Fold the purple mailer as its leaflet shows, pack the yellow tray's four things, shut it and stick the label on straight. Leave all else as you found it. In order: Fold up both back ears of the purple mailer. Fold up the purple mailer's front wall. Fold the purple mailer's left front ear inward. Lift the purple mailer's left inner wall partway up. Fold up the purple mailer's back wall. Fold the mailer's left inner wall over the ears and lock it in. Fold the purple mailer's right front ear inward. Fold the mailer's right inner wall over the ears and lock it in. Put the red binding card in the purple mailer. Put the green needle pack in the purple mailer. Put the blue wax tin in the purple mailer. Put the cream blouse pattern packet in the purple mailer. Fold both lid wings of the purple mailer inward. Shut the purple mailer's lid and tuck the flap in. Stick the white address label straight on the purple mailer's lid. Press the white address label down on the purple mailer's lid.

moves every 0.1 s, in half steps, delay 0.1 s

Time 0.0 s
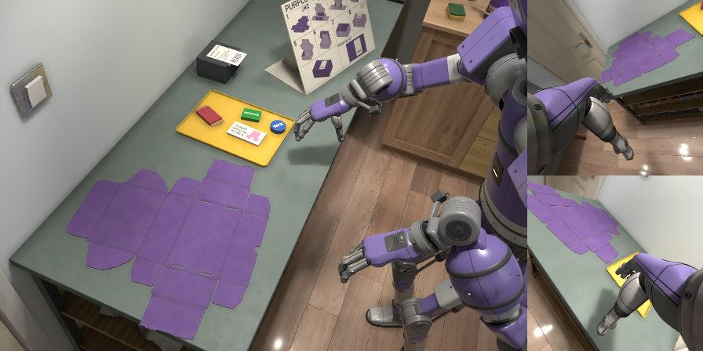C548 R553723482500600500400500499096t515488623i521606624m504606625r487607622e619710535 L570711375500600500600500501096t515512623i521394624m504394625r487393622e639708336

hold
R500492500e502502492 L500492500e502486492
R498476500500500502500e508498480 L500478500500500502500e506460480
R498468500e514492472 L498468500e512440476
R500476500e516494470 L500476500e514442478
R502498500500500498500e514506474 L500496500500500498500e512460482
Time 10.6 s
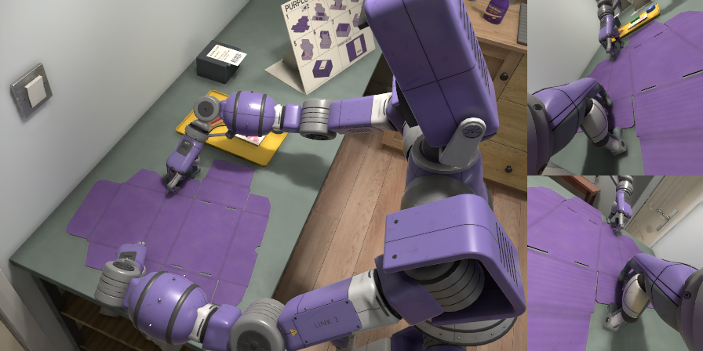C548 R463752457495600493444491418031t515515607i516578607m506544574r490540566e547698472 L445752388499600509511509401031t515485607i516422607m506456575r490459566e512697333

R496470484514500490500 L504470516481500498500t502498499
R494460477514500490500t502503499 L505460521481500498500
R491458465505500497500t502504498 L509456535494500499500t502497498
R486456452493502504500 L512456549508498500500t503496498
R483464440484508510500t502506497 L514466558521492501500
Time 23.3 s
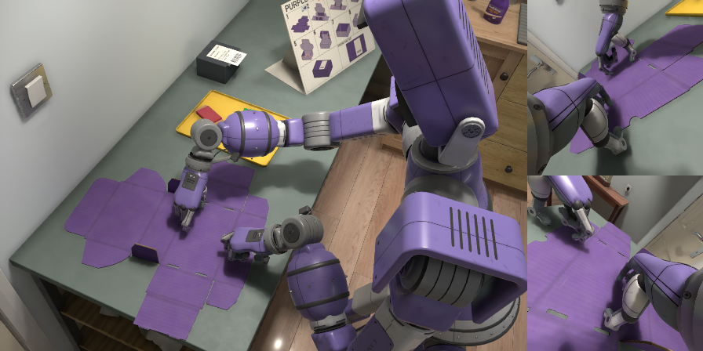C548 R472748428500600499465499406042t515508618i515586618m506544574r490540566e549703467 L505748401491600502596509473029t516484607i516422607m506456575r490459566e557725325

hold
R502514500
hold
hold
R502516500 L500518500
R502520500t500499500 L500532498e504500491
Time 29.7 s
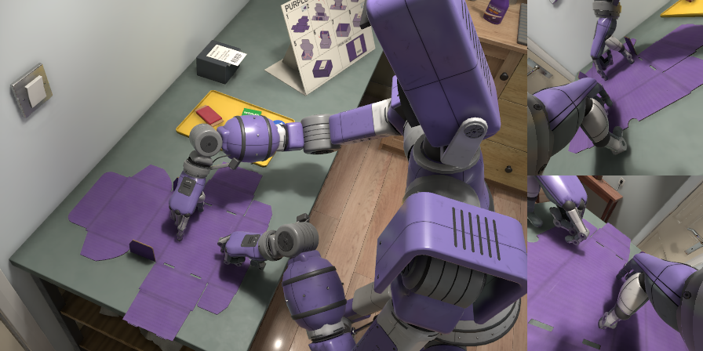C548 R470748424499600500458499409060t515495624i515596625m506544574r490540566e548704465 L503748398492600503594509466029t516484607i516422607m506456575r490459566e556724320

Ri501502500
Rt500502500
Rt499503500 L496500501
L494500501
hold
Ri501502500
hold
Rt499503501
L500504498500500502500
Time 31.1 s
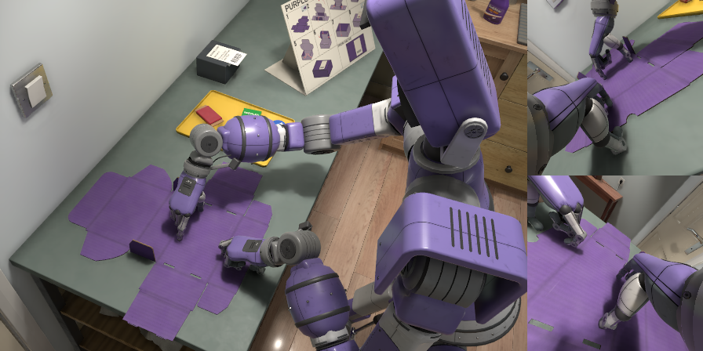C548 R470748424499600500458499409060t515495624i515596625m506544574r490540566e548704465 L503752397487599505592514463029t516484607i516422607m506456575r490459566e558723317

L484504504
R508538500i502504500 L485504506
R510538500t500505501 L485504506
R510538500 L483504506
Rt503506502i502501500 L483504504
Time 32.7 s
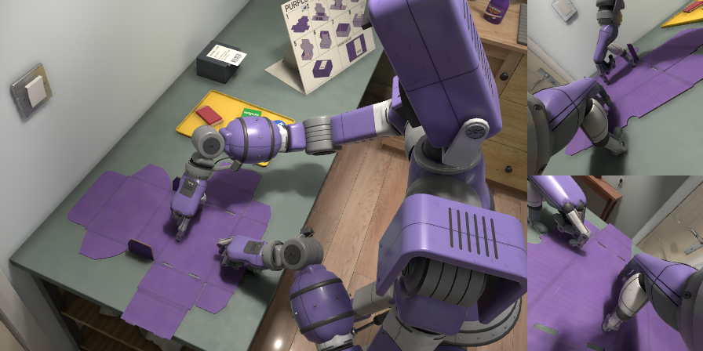C548 R471748423498600501457499409062t509494623i511598625m506544568r490540560e549705465 L501750398474596510589528464030t516484607i516422607m506456575r490459566e562723314

Ri504492502m500500497 L487490505509500520500e517500492
Rt506510502i504493502m500501498r500501499 L485486506506498517500
Rt506509502r500501500 L483482506506498517500
Ri504494502 L483478508506500515500
Rm500500501r500500501 L485480506505500511500
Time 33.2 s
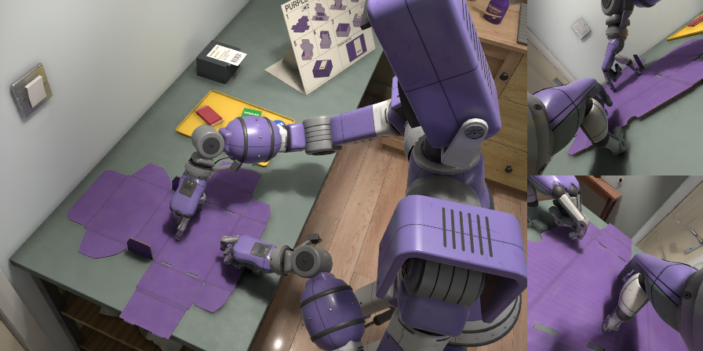C548 R470748423497600501457499410062t508494623i511598625m506545564r490542557e549705465 L500747398459590516583544466029t516483607i516422607m506456575r490459566e566723312

Ri504493502 L485484506504498509500
Rt506511502i504491502
Rt506512502i504490502m500500499r500501499
hold
Rm500500498r499501498
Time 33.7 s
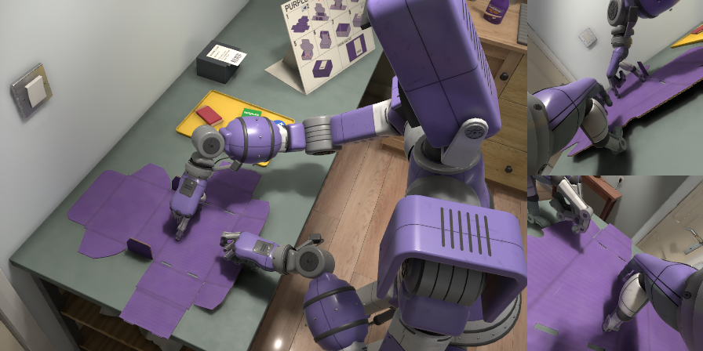C548 R471748423497600501457499410062t508494623i511598625m506545565r490542558e549705465 L500744399455588517581548467029t516483607i516422607m506456575r490459566e567723311

Rt507511503i504491502 L481490507501500498500
Rt507510503i504492502 L469476510499500496500
Rt507509502i504493502m500500501r500500501 L456466513495500489500t501498499
Rt507511502i504491502 L445466518492500475500
Rt508516502i504486502 L431474513488500468500
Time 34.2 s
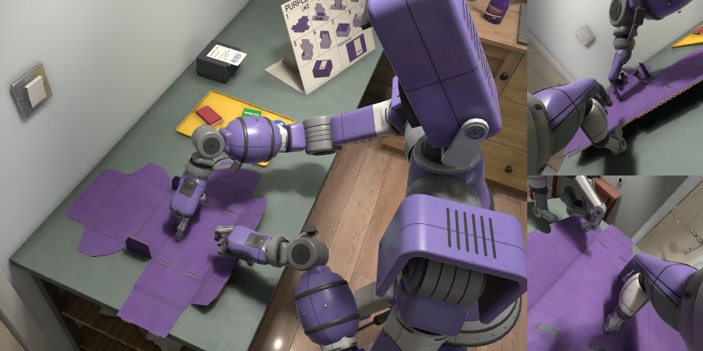C548 R470748424497600501457499410062t506494623i511598625m506545564r489543557e549705465 L494738400464592515585538465029t516483606i516422607m506456575r490459566e558723316

R515546501t508517503m500500499r500500499 L415492498485500465500e402480538
Rt509515503 L404508486487498472500e413474523
R511542502t509512503i504489503 L402510485494498485500
R511540503t509511502i504491502 L409508491499500494500t499500500
R509538504t509509502i504492502 L420520503500500498500t498500500
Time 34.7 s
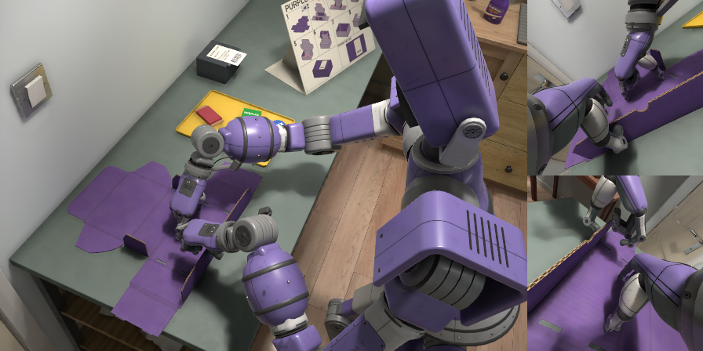C548 R470748424497600500458499409061t506495623i511598625m506545563r489543556e549705465 L476738398484598507591518463028t518482606i516422607m506456575r490459566e540718322

Rt509512502i504489502r500500501 L440530508t498500500
R509536502i504489502 L463532509t498500500
Rt508510503i503491502 L481524505t498500500
Rt508508502i504493501m500500501 L490520500
Rt508506502i504495501m500500502r500499501 Lt499501500
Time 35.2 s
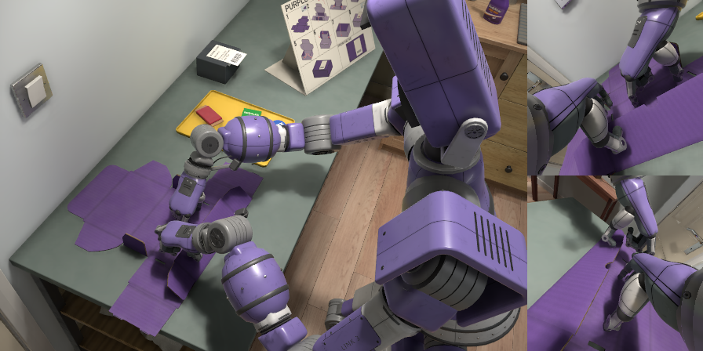C548 R470748424498600500458499409061t507495623i511597625m506545563r489543557e549704465 L466742399484599507591517463029t516483606i516422607m506456575r490459566e535716325

Rm500500503r500499502
Rm500499503r500499503
Rt508505502i503496502m500499503
Rt508504501i503497501m500499503r500499503
Rt508503501i503498501m500500503 L492518500t499502501
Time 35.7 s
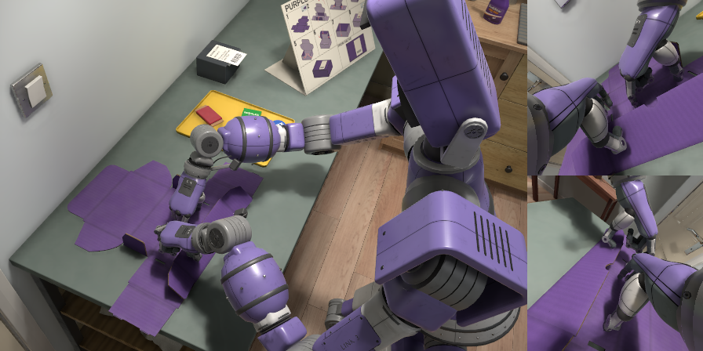C548 R470748424498600500458499409060t507495623i512597625m506544568r490541560e549704465 L466743400484599506591517463029t516483606i516422607m506456575r490459566e535716326

Rt508505502i503496501m500500503r500499502 L488526501
L488532501
Rt508504502i503497501 L489538498
Rr500500501 L489542498
Ri504496501
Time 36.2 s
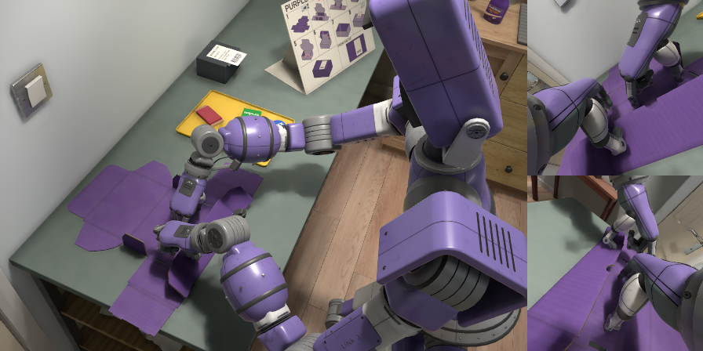C548 R470748424498600501458500409060t506496623i511598624m506543571r490540562e549704465 L465743400484598507591517463029t515483607i516422607m506456575r490459566e535716326

Rt509505502 Lt501502501
Rm500500499r500501499
Rt509504502 Lt502503501
Ri504497502
Rt509503501m500500501r500500501 L499522494497500495500
L508490492494500485500
Rt509507502i504493502 L528466487494500485500t502504501
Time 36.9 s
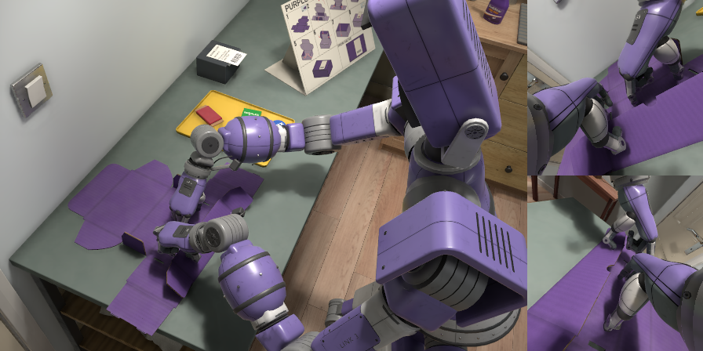C548 R470748424498600500458499409061t507495623i512598625m506543571r490541563e549705465 L465744399488599504592512463029t515484607i516422607m506456575r490459566e534716327

Rt508512503i503489502m500500498r500500498 L552456479e506496474
Rt507511502i502490501m500500497 L570470473499508496500t501500500
Rr500500497 L573480472499524494500
Rt507514502i503487502m500500497r500501497 L556488478496526493500t499498499
Rt507512502i503489502m500500497 L528496489
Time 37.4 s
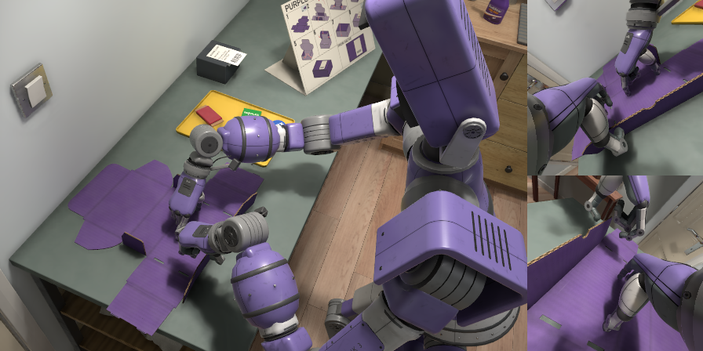C548 R470748424498600500458499409061t508495623i512597625m506543568r490541560e549704465 L482735393496600502587505451031t517486607i516422607m506456575r490459566e536714317

R511538503t507510502i503492502r500501497 L507500496500504498500
Rt507507502i503494502m500501498r500500499 L500502500t500499500
Rt507506502i502495502m500501500r500500501
Rt507505502i502496501m500500502r500499502
Rt507506502i503495501m500500503r500499503 L498504500
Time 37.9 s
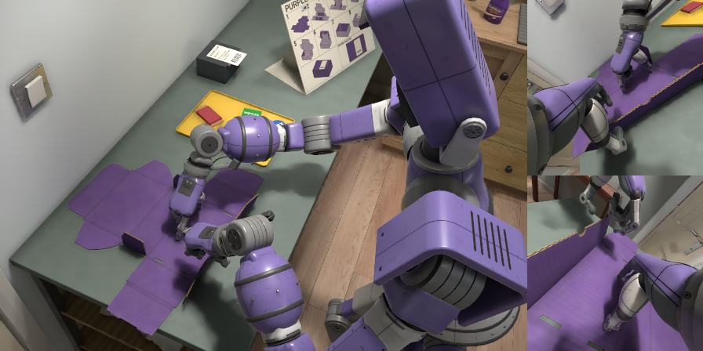C548 R470748424498600500458499409061t508495623i512597625m506544565r490542558e549704465 L483734392496600502586504450029t516484607i516422607m506456575r490459566e536714316

Rt507510502i503491501r500500501 L498506500
Rt507512502i503489502m500500499r500501499
Ri503490502m500500497r500501497
Rt507510502i503491502
Rt507508502i503493502
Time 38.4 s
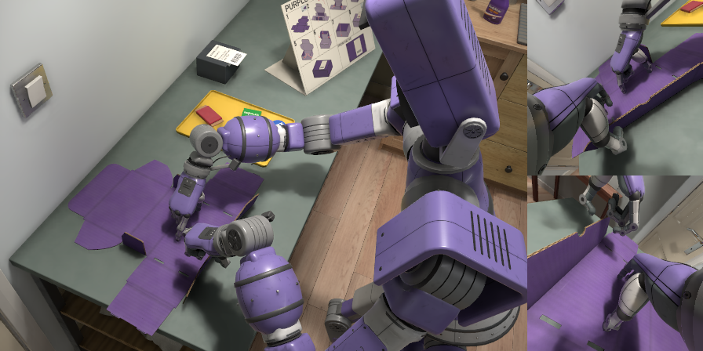C548 R470748424498600500458499409061t508495623i512598625m506544565r489542558e549704465 L483735392496600502586504450029t516484607i516422607m506456575r490459566e537714316

Rt507507502i502494502m500500501r500500501 L500502500
R514538497501498494500t507506501r500499502 L503502497 B501500498
R518538489501496494500t507508502i503493501m500500502 L506502490500498498500 B504501493
R520538483501494496500t507512502i503489501m501500500r501500500 L510504483500494498500 B508503489
R523538478501494496500m500500498r500501498 L515504480500492500500 B511504485
R526538474500492494500t507510502i503491502 L519502476500492500500 B512504482
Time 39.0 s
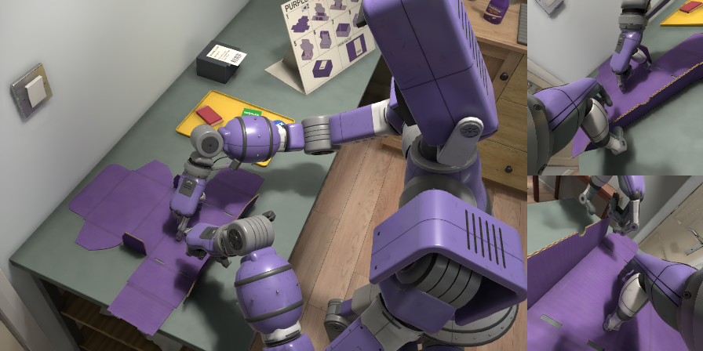C548 R470748423497600500459499409061t508495623i512597625m506544566r490542559e549705465 L484735392497600502587504450029t516484607i516422607m506456575r490459566e534715315

R527538472502492493500t507508502i503494502 L522502473500492500500 B513504480
R527538471500492494500t507507502i503495502m500500501r500500501 L523502472499494498500 B513504481
R525538473500492494500t506505501i502495501m500500503r500499502 L521504475499494498500 B512503482
R524538476t506504502i502496501m500500504r500499503 L519504479500494500500 B511503484
R521538482503496495500t506505502r500499503 L512502485500494500500 B509503488
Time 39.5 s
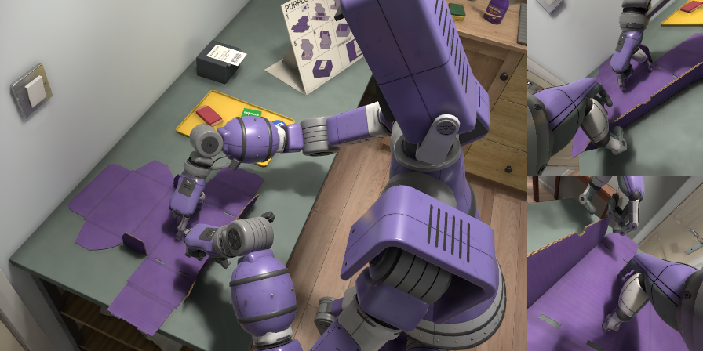C548 R470748424498600500458499409061t509495623i513598625m506544566r490542558e548707466 L483735392497600502586504450029t516484607i516422607m506456575r490459566e529715313

R516538490502496495500t506504502m500500502 L506502492 B505502492
Rt506505501m500500502r500500502 L502502495
R511538502t505509501i501492501m500500501r501500500
Rt505511502i501490502m500500498r500501498 L498500501
Rt506510502i502491502
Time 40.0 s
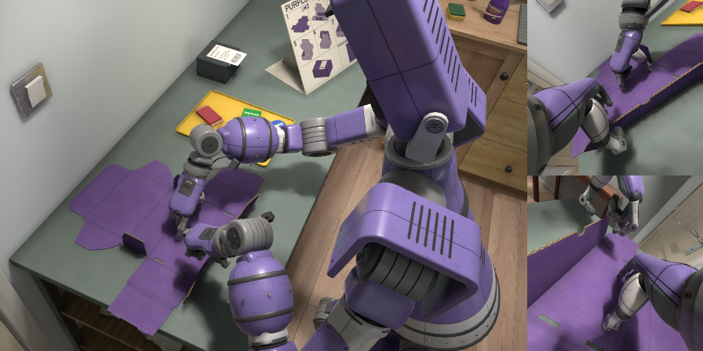C548 R470748424498600500458499409061t508495623i513598625m506544570r490541561e548707466 L483735392497600502586504450029t516484607i516422607m506456575r490459566e527715312

Rt507508502i503493502m500500497r500501497
Rt506507502i502494501r500500499
hold
hold
R498502501500500500500m500500501 L487516505505494507500
Rr500499501 L472528510507490512500
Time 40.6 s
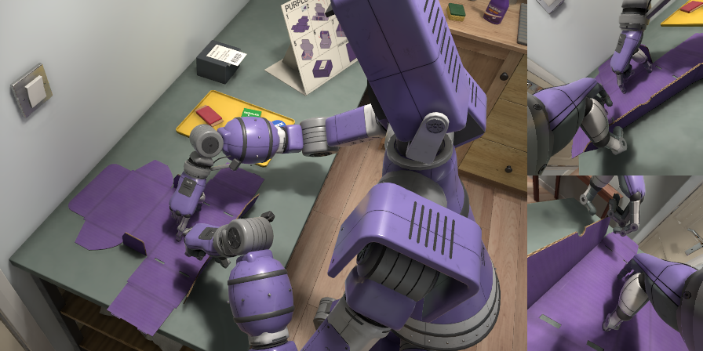C548 R470748424498600501459500409061t509496624i513598625m506544566r490542559e548707466 L483735392496600502587505450029t516484607i516422607m506456575r490459566e528716312

Rt505504501i502496501 L456514520508494516500
Rt502502500i501500500m500500502r500499502 L446498528508498516500
Rt502500500i501501500r500500502 L443502530
Rm500500503r500500502 L445512529
Rt501499500i500502500r500500502 L456524525501500502500
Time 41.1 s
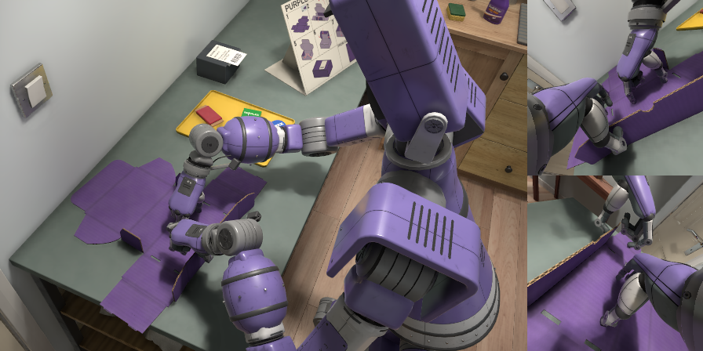C548 R470747424497600501458500409056t514499625i515594626m506544569r490541561e548707466 L470738399485599508588517455030t516484607i516422607m506456575r490459566e525717318

Rm500500502r500500502 L468530518
Rm500500502 L482530509
Rr500500502 L491524503
Lt499500499m500501499
L501518497
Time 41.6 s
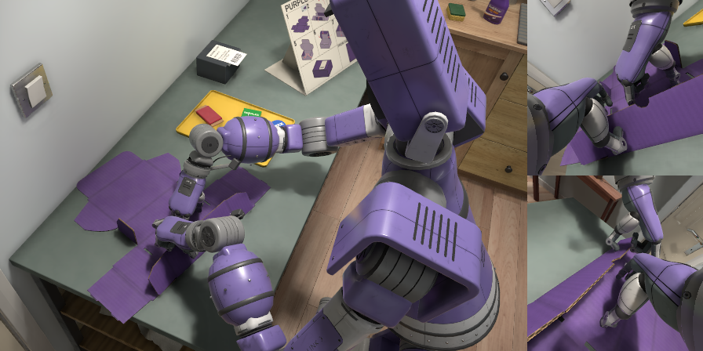C548 R470747424498600501459500409057t514498625i515596626m506544572r490541563e548707466 L463742402484598508587518454030t516484607i516422607m506455576r490459566e524717321

hold
hold
L504504499499510496500t499500500
L503492501498520494500
L501482504496526495500m501503498
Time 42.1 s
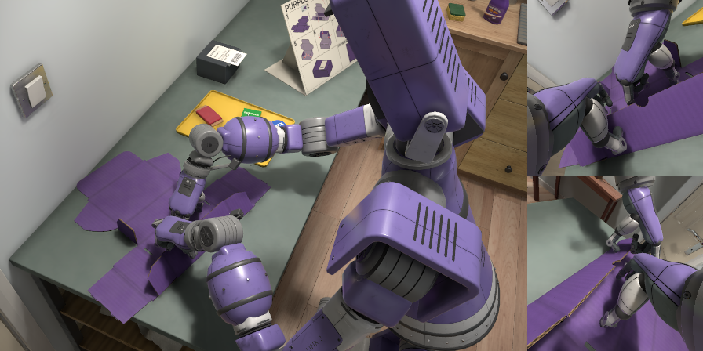C548 R470747424498600501459500409057t514498625i515596626m506544572r490541564e548707466 L464742403487599508585515450030t516484607i516422607m506456575r490459566e522716320

Ri500499500 L503476503496524495500m500501499
Rt501501500r500500499 L512476491495516491500
R499498503t501505500i500496500 L521480477494506489500m500499501e485482478
R494466507t502516501i501485501m500500499r500500498 L531488469492500490500
R487428511t502527500i502473500m500500497r500500497 L536492470491500493500i500503500
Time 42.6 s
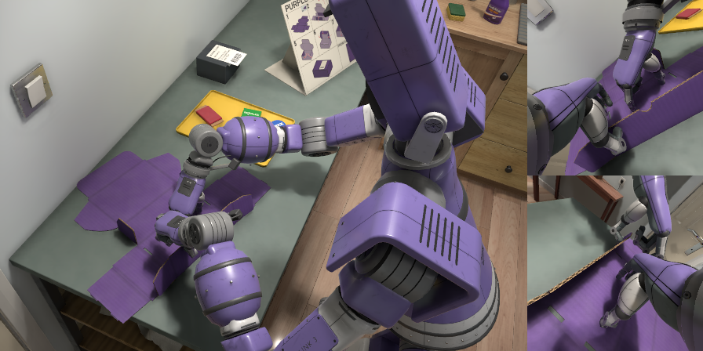C548 R470747424498600501459500409053t514501625i515593626m506544572r490541564e547707467 L467736400494600505578507438029t515484607i516422607m506457574r490459566e517711315

R480412522501502502500t502534496i502467496 L528498479485500501500i500505500
R476426534501504504500t499491498i499508496m500500504r500499504 L517504487478500510500t501500500
R482456528501504504500t499484495i498514489 L507504495484500510500i501505500
Rt500487488i500511484m500500504 Lt501496499i501502499m500500499r500500499
Rt501503484i501497486 Lt500499500i500501500m499500500
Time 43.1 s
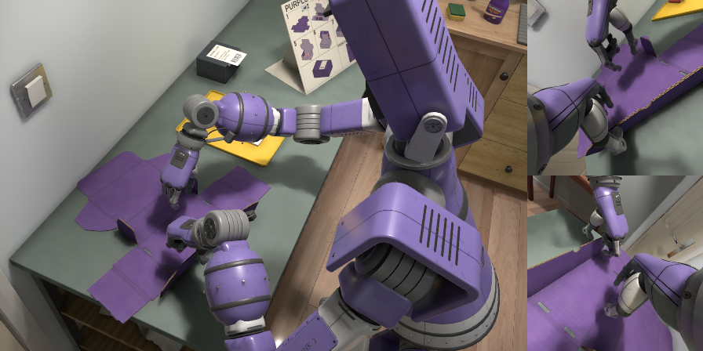C548 R465730430496600501456499410036t515511622i515580619m506544574r490540566e543701470 L472736395491599492578503438026t516484607i517429607m506457574r490459566e517711315

R500500500t501507487i502492493 Lt501495500i500501501
R500500500t501510493i501491498 L500500500t500496499i500503499
Ri500494499 Lt501489497i502510496m501500497r500500498
Rt500504499i500496499 Lt501484495i503515493r500500497
R499502503i500498500 L500500500498500501500t501489497i502510496m501500497r500500497
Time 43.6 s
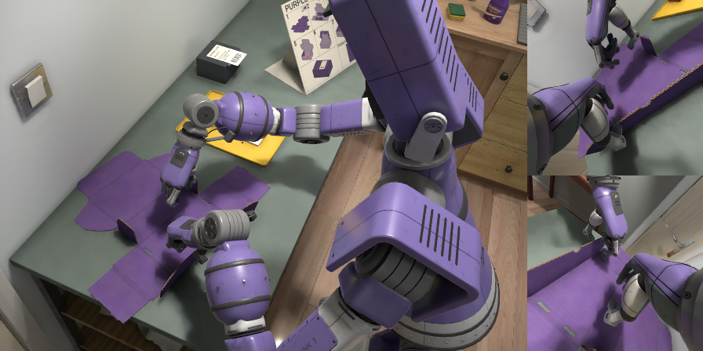C548 R465730430496600502456500410019t517523606i517570607m506544574r490540566e543701470 L472736395491599492578502438014t517475605i518435605m506457573r490459565e517711315

R498500529505506509500 L505502496489500506500t500504501i498492504m500500502r500500502
R494498560513514517500t500503500 L510502492481498513500t499510503
R495502579515518522500t500505499i501494498m500500499r500500499 L512502491476498515500t500509503
R496510582515520522500t500501500i500499500m500499500r500501500 L511502494474500516500t500503502i499496501
R495516580515520522500t501500500i500501500m500500501r500501500 L505504496483500511500m500500501
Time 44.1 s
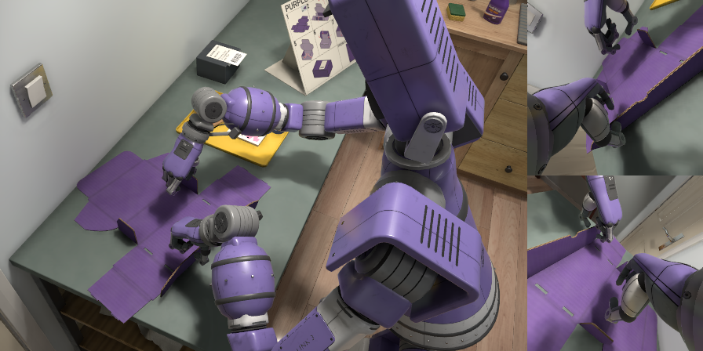C548 R464729441486599510449501414015t517526606i517567607m506544574r490540566e549701476 L473736393483597481578501438018t517476606i517431607m506457574r490459566e516711317

R494514577513520523500m500500501r500500501 L501502497t500499500
R497508550510512516500
hold
hold
hold
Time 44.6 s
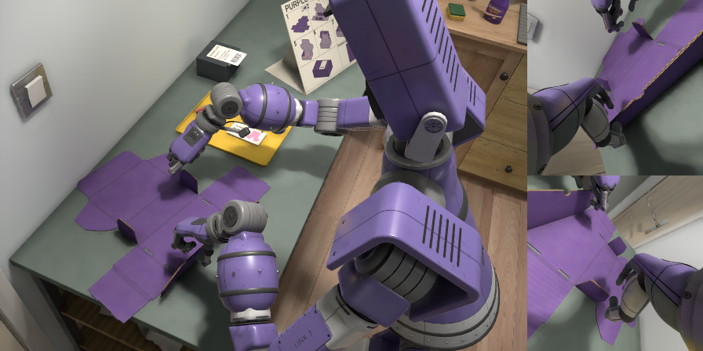C548 R462732457473594521438500421015t518526606i517568607m506543575r490540567e558703481 L474736392479594473578500438018t517476606i517430608m506457574r490459566e516712319

R500502500t500501500
hold
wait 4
L502500499
hold
hold
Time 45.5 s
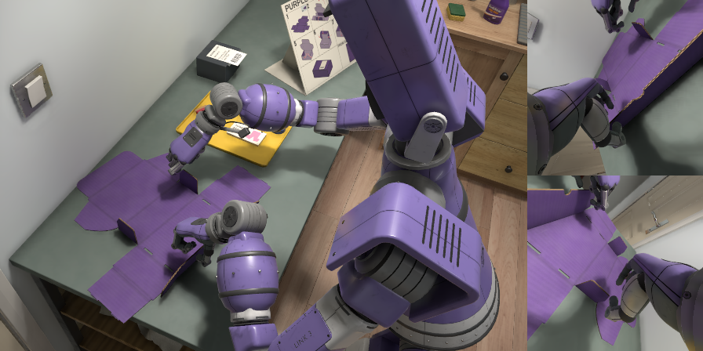C548 R462732456473594521438500421015t518526606i517568607m506543575r490540567e558703481 L474736392479594473578500438018t517476606i517430608m506457574r490459566e516712319

hold
R500528500r500500499 L502504499t500495500i500505500
R501552502t500502499i500498499m500500499 L504508499
R501552502t500502500i500498500 L504510499i501505500
R500530500t500504501i500496501 L502508499i500504500
R502516499i500496501 Li500503500
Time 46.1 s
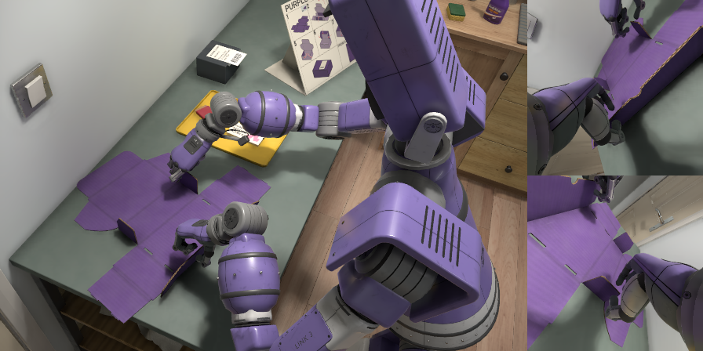C548 R462740457473594521438500421012t518528606i517566607m506543574r490540566e560705479 L475738392479594474578500438011t517472606i518435608m506457574r490459566e517712318

R500506500t500501499i500498499 Lt500498500i500502500
Rt500499500i500498500m500500501 Lt500501500
Rt500498500i500499500 Lt501499499i501504499m500500499r500500499
Rt500502499i501496499m500500499r500500499 Lt500499500i500502500m499500500r500501500
Rt500504500i501496500m500501500r500500501 Lt500496500i500505500
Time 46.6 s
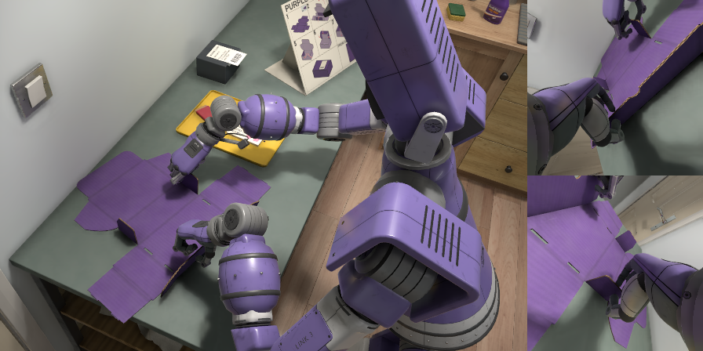C548 R462742457473594521438500421009t518529606i518563608m506543574r490540566e560706479 L475738392479594473578500438008t517471606i518438608m506457574r490459566e517712318

Rt500504500i501495500r500500501 Lt500496500i500505500r500500501
Rt500504501i500496501m500500501 Lt500496500
Ri500495500 Lt500497500i501505500m500499500
Rt500502500i500495500 Lt500497500i501505500
Rt500503500i501495500 Lt500497500i501505500
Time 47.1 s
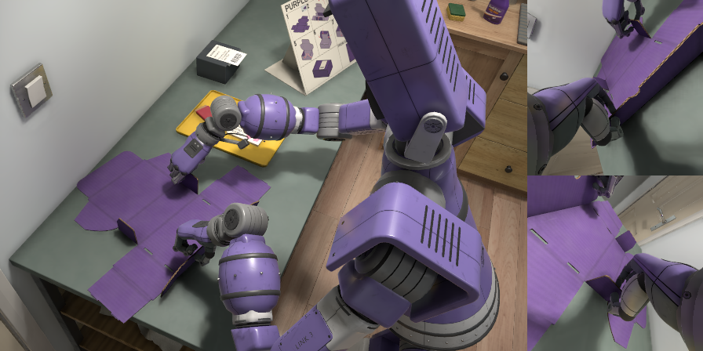C548 R462742457473594521438500421000t518535607i519556608m506543574r490540566e560706479 L475738392479594473578500438000t517465606i519445608m506457574r490460566e517712318

Rt500503500i501496500 Lt500501499i500501499
Rt500501499i500498499r500500499 Lt500499498i500502498m500500499r500500499
Rt500503497i500497497m500500497r500500497 Lt501496497i501505496m501500497r500500497
Rt501506496i501495496 Lt501494497i501506496
Rm500500497r500500497 Lm500500497r500500497
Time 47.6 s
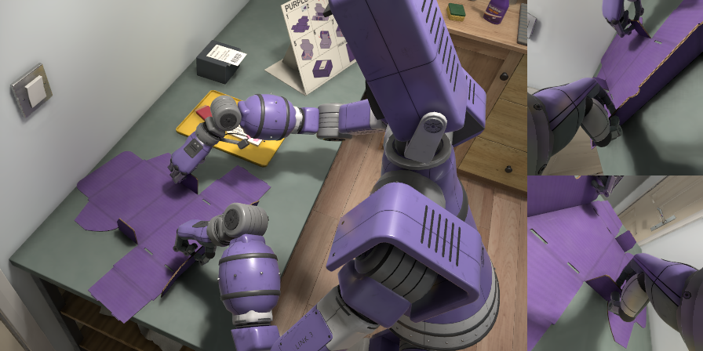C548 R462742457473594521438500421000t518537606i519552607m506544572r490540564e560706479 L475738392479594474578500438000t518464605i519448607m507456571r490460564e517712318

Rt501507497i501494497m500500497r500500497 Lt501493497i501506497m500500497r500500497
Rm500500497 Lm500500497
Rm500500497r500500497 Lm500500497r500500497
Rm500500497 Lt500493497i501507497m500500497r500499497
R497500497500498500500m500500497r500501497 L504500499500498500500
R483500483500486500500 L517500489500484500500m500500497r500499497
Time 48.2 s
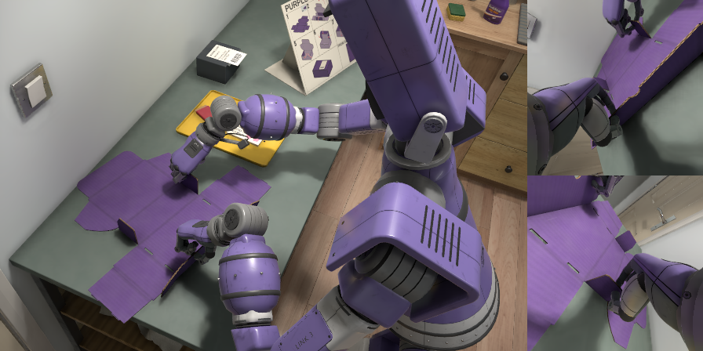C548 R462742457473594521438500421000t518537606i519551607m506544567r490540560e560706479 L475738392479594474579500438000t518464606i519448607m507456567r490459559e517712318

R469500467500472500500i501493497m500500497r500501498 L532502482500470500500
R463500456500464500500 L538500482500464500500
R464500456500464500500m500501498r500501498 L536500482497466499500m500499498r500499499
R480500473500478500500 L522500490497478499500
R493500492
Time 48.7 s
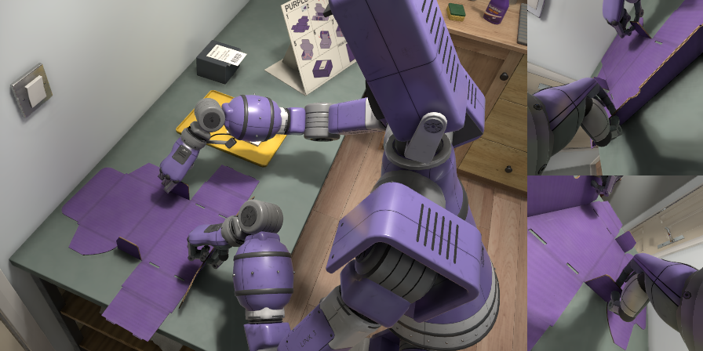C548 R454742447468594514461500408000t518537606i519551608m507544563r490542556e548702474 L483738388486594469592500460000t517464606i519448608m507455563r490458556e523717323

R500500500
L500500500500500500500
Rt500506497i501495497r500501500 Lt501495497i501505497
Rt500502499i500498499r500501500 Lt500498499i500502499
Rt500499500i500501500r500499500 Lt500501500i500499500
Rt500498500r500499500 Lt500501500
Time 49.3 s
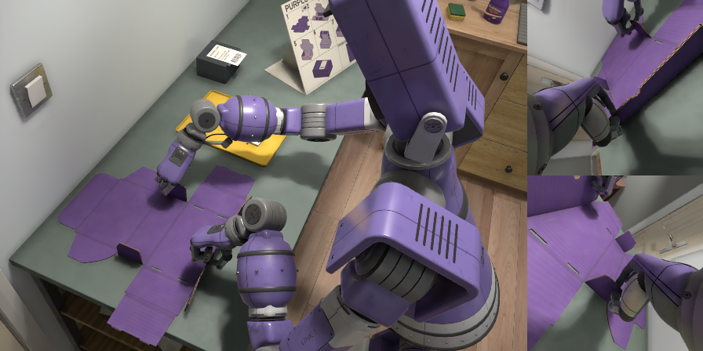C548 R454742447468594513462500408000t518536606i519551608m507545563r490543556e548702474 L484738388487594469592500462000t517465606i519448608m507455563r490457556e523717323

Rt500498500i500502500 Lt500502500i500498500
Rt500497500i499503500 Lt500503500i500497500
Rt500494502i499507500m500500502r500500502 Lt500506500i499493500m500501502r500501502
Rt500492500i499512500r500499505 Lt499510500i498487500m500501506r500501505
Rt500495500m500499507r500498506 Lt499513501i498483500m500502507r500502506
Rt500499499m500499508r500498506 Lt498513503i498483500m500501507r500501506
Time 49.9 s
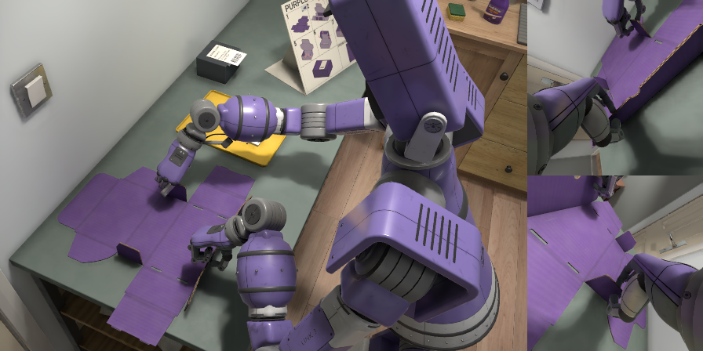C548 R454742447468594513462500408008t518530607i518559608m507545565r490542558e548702474 L483738388487594468592500462009t517472606i518440608m507456565r490458558e523717323

Rm500499507r500499505 Lt498509501m500500506r500501505
Rm500500504 Lt499504500
Lr500500502
Rr500500501 Lt501500499
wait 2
R501496497499500498500t499497500i499503500
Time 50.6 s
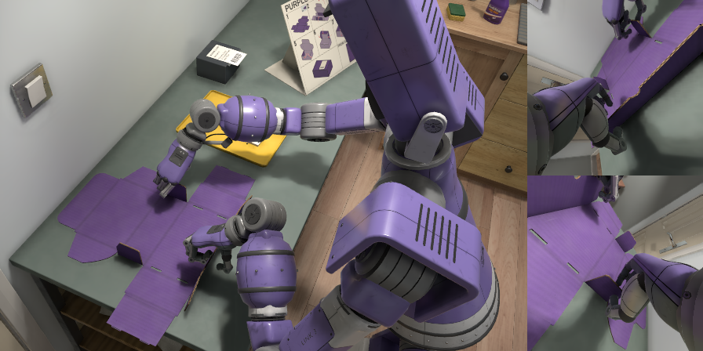C548 R454742447468594513462500408011t518529606i518565608m507543574r490540566e548702474 L483738388487594469592500462030t516484607i516423608m507457574r490460566e523717323

R507466489498502494500t499492500i499508500
R514440476497502491500t497489501i498512500
R522450456494506483500t499491501
R530480436490508474500 L500500500502500499500
R531498429489508470500t500498500 L497500503509500497500
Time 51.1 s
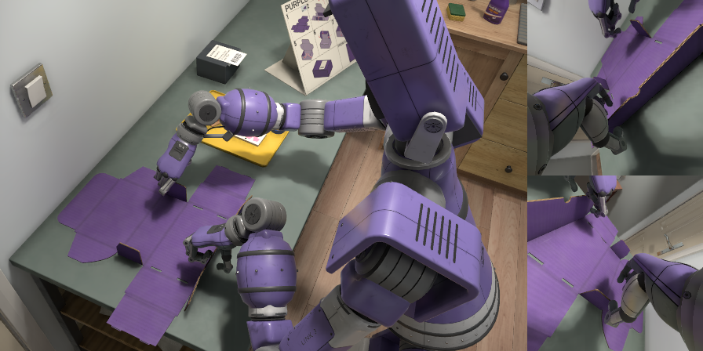C548 R458733439478597511459500409028t516518607i516577608m507543574r490540566e545700473 L484738388487594469592500462030t516484607i516423608m507457574r490460566e523717323

R531506427489508470500 L494498507518500496500
R527530439490508474500t500499500 L493496509521502494500e504496477
R521560454492506479500 L493496509523502494500
R512582474 L493498511524502495500
R504584492499500496500 L495498510524500495500
